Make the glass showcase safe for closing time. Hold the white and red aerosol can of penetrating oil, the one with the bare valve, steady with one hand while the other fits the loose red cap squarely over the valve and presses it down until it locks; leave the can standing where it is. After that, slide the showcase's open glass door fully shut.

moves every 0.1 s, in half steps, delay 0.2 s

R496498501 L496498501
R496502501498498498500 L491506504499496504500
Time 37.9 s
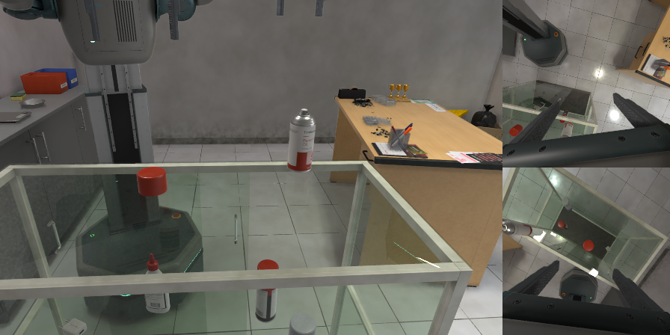C524 R449510415500600500411500455128e368455438 L538499524500600500589500545128e522433608

R496506501498496498497 L480518509496488509493
R494514499497494495500 L465540516492474519500
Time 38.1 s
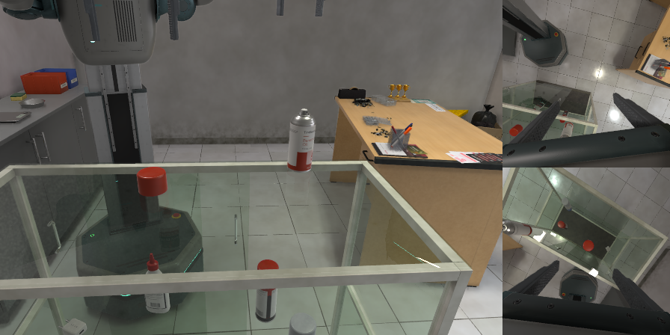C524 R449510415500600500411500455128e368455438 L538499524500600500589500545128e523433608

R492520499495490493500 L449562523489460528494
R492528499492488490500 L436580529487450538500
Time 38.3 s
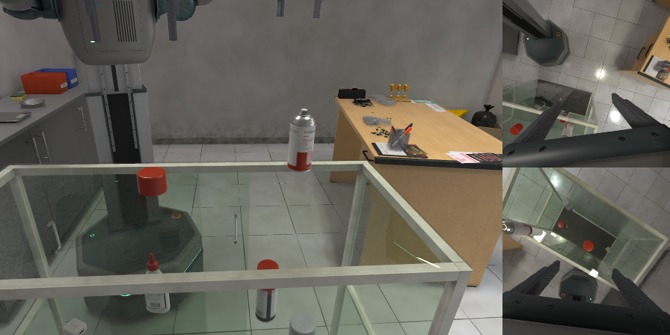C524 R449511415501600499411500454125e367455438 L536501524496600499587504550121e523436610

R491536496490484486494 L427590531484444544495
R492536499490484486500 L432582528487448540500
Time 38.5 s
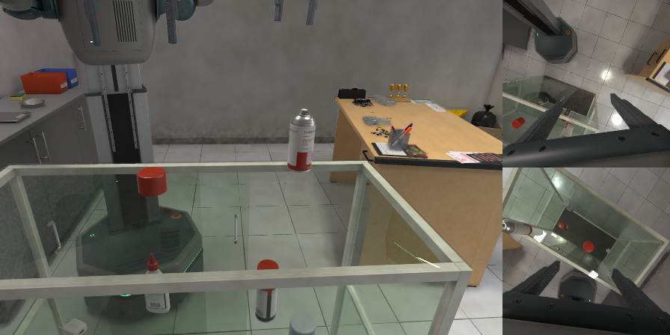C524 R449513415503600498413501451125e364456436 L532507527487599494579514560115e526442615

R491532496492486488500 L443564520488460532500
R492524497494488491500 L457546514491470525500
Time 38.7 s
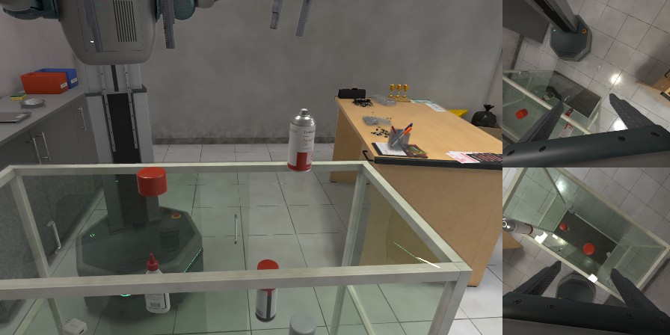C524 R448516414507600495415503447119e360458434 L527514529477597487567525570110e528454622

R492520497495490493500 L466536510494476519500e510592532
R492520497495492493500 L470532511495478517500e503570527
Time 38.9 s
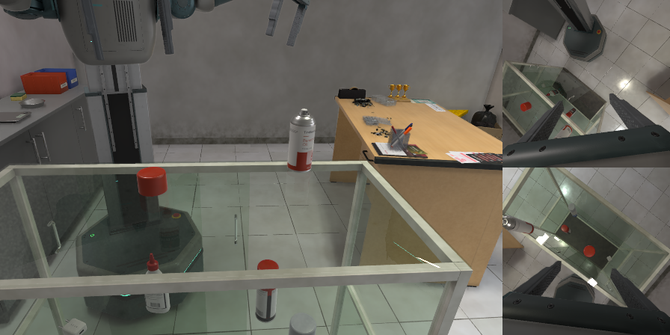C524 R448518414510599493417504444119e357459433 L523519530472594482558532575110e530464627

R494520499495492493497 L470530511495480515495e493532527
R492524499494490491500 L465536512494476519500e476480540
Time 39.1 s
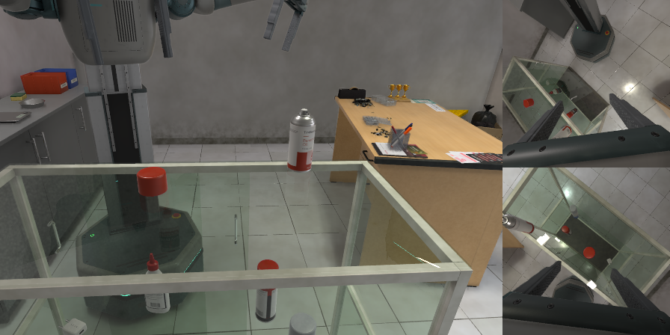C524 R448520414512599492419505442119e355460432 L521521531468592478551536578110e530470629

R490530498492486488500 L459548515491470525500e462448550
R489538496490482486496 L454560516490460531496
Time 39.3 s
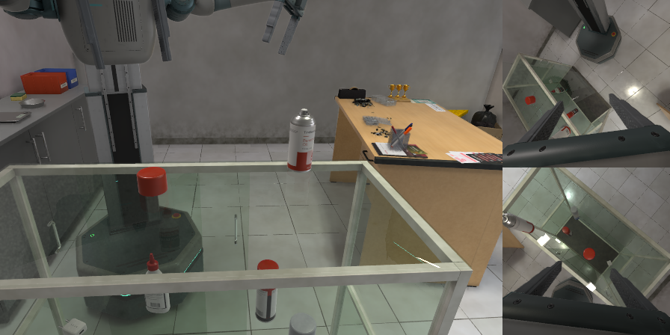C524 R448522413514599491420506440116e353461431 L519524531465590475545539580105e529470632

R489546496489480484500 L456568508487452536500
R489552494487476483496 L461570493484444542500
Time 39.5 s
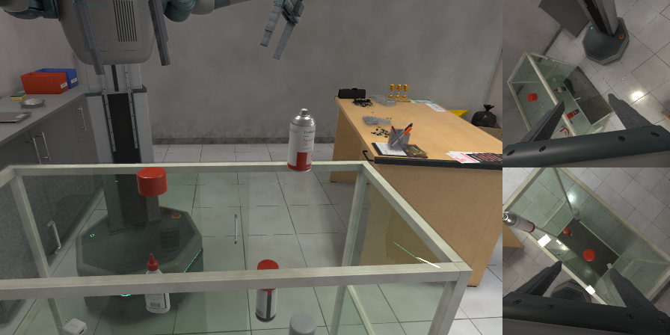C524 R447525413518598489423507437112e350463430 L516528532461587470534544583101e525465636

R489556494485474481500 L471568470483440546500
R491558494485474481497 L481564448483438546500
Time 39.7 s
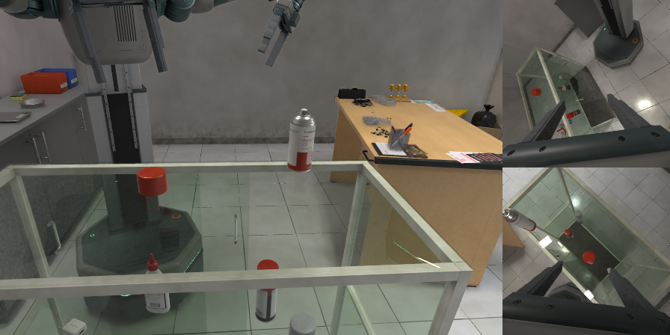C524 R446529413523597487427508432108e346466428 L512534532457581461517550585101e522462640

R489560496486474479500 L496556420483438546500
R489560496486474479496 L509548398483438546497
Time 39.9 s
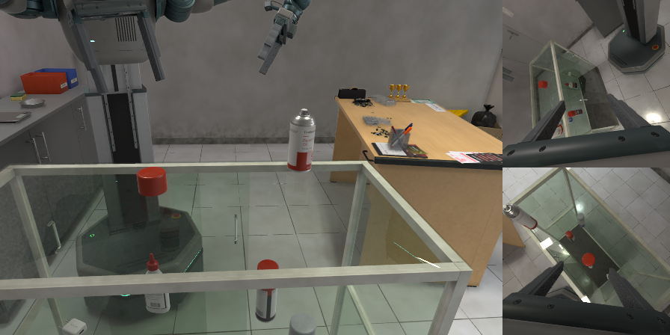C524 R446532412527595485431508428105e344468427 L511538530455575452502554584101e521462641

R487560496486474479500 L520540380483438548497
R487558496486472479497 L528536369483438548500
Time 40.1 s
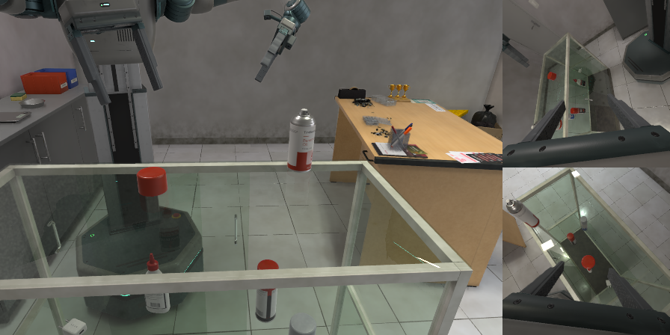C524 R445538412535592483439509422101e336474426 L511544522455565439476557578098e524468640

R487558496486474479500 L533534364483438548500
R486558497486474479496 L536534362483436546500
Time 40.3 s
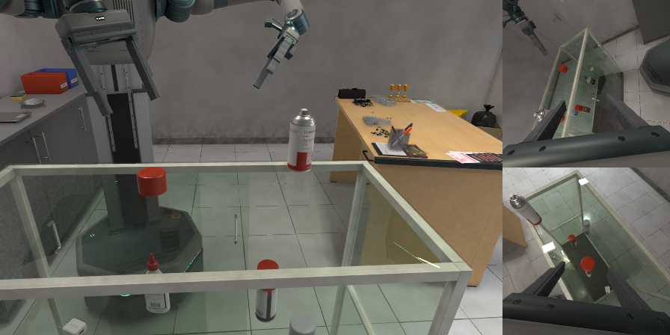C524 R444543411541590483445509417098e331478425 L513547512458556429456556570098e527475637

R488558498486474479500e443556498 L536534360483436546500
R488556500484472479497 L536534360483436546500
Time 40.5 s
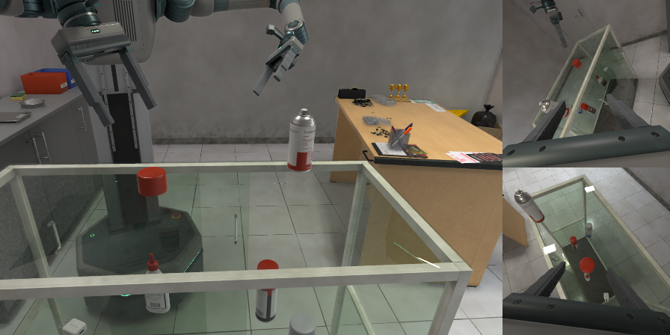C524 R444548411547587482451508413094e327483424 L516549501464548420438552559098e530483632

R486556497484474479500 L539536363483438548500
R486554497485474481497 L541536365483436548500
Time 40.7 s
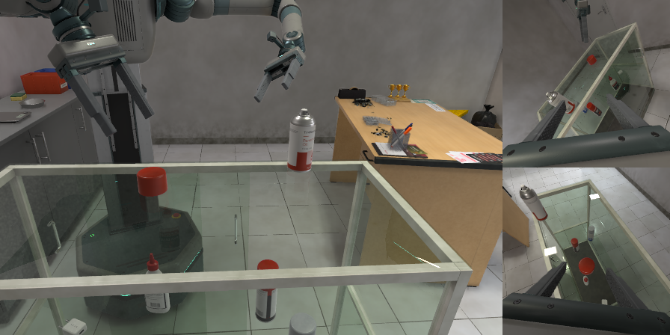C524 R443552410553583482458507409091e322487424 L519552490472541413423545545098e533492627

R488550498487476481500 L541536367483436548500e514624403
R488546500489478484500 L541536367481436545500e510614388
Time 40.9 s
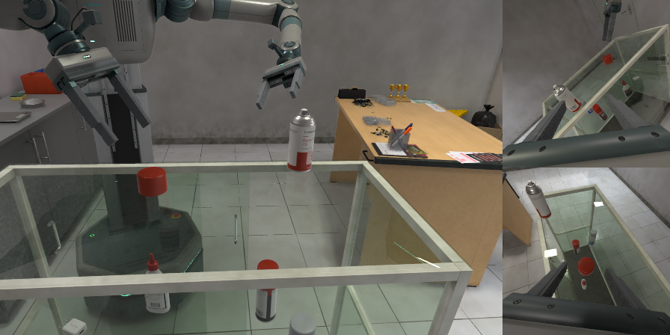C524 R442557410559579483465505406088e318492424 L522555479482534408412536530098e534502621

R490540500490482486500 L540532371482438543500
R492530501490486488500 L537528377482442541500
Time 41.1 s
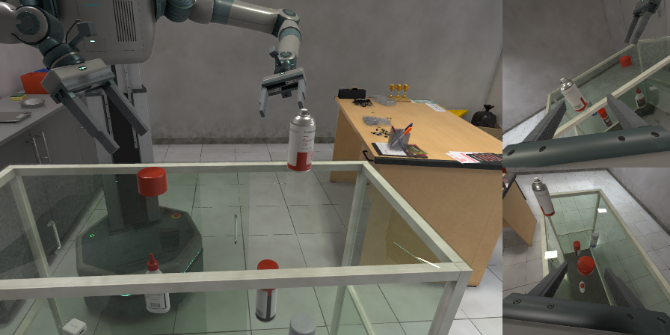C524 R441561410563576484472504404088e315496425 L526559469495529404404525512098e535511614

R494524501494488491500 L531522398485452536500
R494518501493492493497 L522518423489462528500
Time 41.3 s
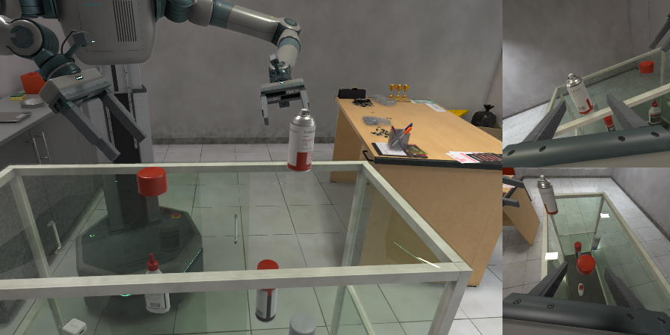C524 R441564410566573485476502403088e312498425 L529562459507524403401513496098e535519604

R494512501497494495500 L513510454493476517500
hold
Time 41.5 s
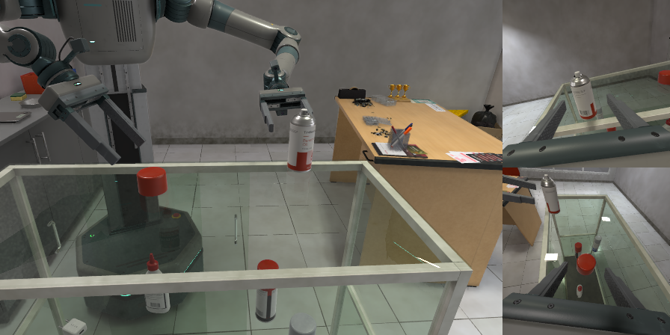C524 R440565410568572486479501402085e311500426 L531564452516522404401504484098e535525597

hold
hold
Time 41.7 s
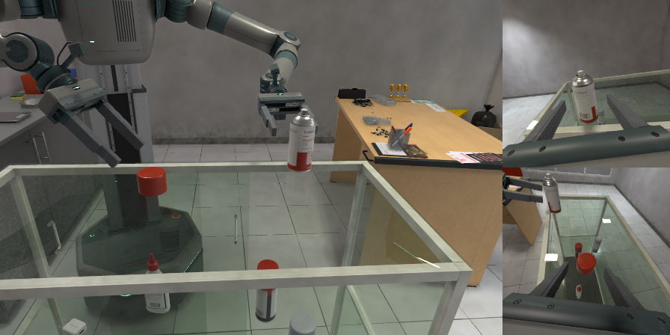C524 R440566410569571486480500402085e310501426 L532565449520521404402500479098e534528594

hold
hold
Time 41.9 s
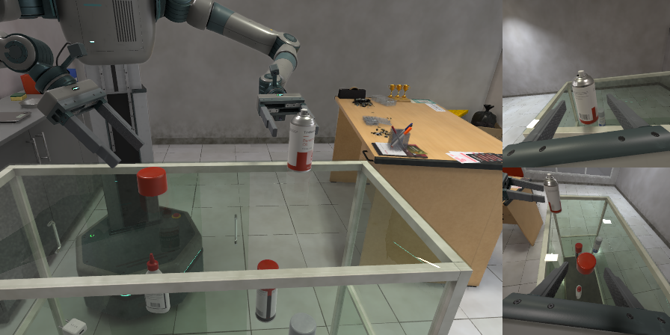C524 R440566410569571486480500402085e310501426 L532565449521521404402500479098e534528594

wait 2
L498496502
R497496504 L498494502
L497494504
hold
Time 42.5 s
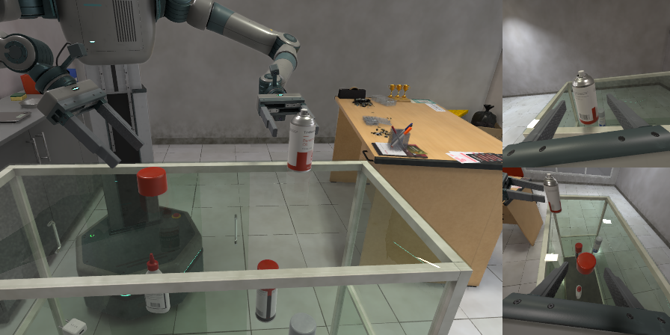C524 R440566410569571486480500402085e310501426 L532565448521521404402500479098e534528594

hold
hold
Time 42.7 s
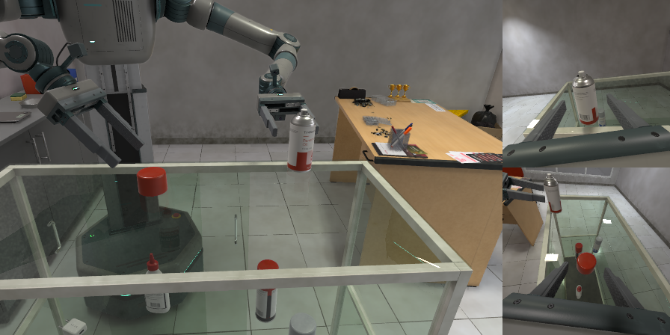C524 R440566410569571486480500402085e310501426 L532564449521521404402500479098e534528594

hold
R506508499 L501502484
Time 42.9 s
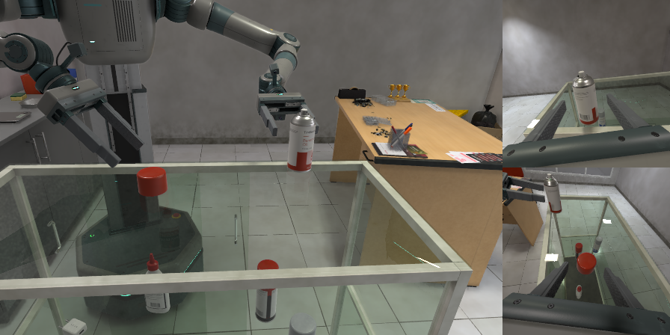C524 R440566410569571486480500402085e310501426 L532564449521521405402500479098e534528594

R517522497 L507508465
R534542494500500498500 L513516439
R546556492 L518520424
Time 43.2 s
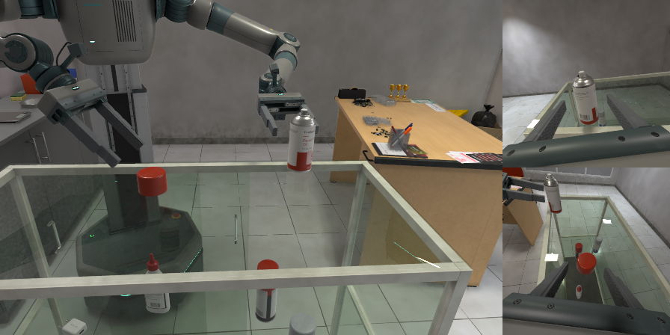C524 R440566410569571486480500402085e311502426 L532564448521521404402500479098e534529592

R550558491 L516518426e491522425
R548552493 L511514441e496508434
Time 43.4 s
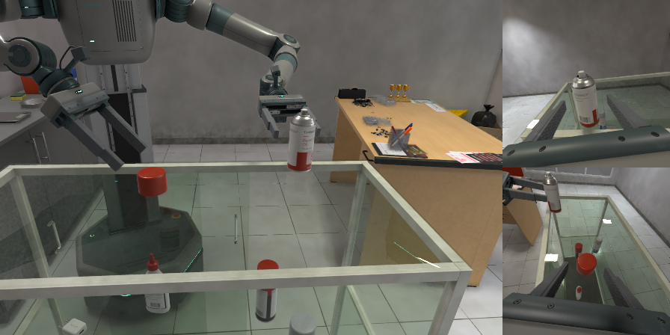C524 R443570409569571486480501402085e315504426 L533566443521521404402500479098e533531587

R540542495 L507506465e500496453
R529530497 L503500484
